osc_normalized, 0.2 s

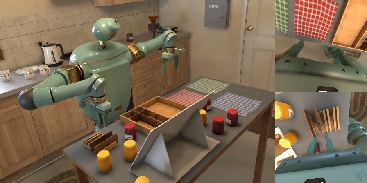R 382 -257 128, 0 0 -100, -100 -3 0, 28. L 327 336 216, 0 0 -100, 0 -100 0, 110. Base. Camera 1242 -782 716, -68 61 -40, 69 72 -9

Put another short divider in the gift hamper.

[0.013, -0.166, -0.087, -0.002, -0.005, 0.017, 0.49, 0.000, 0.000, 0.000, 0.000, 0.000, 0.000, -1.00, 0.000, 0.000, 0.000]
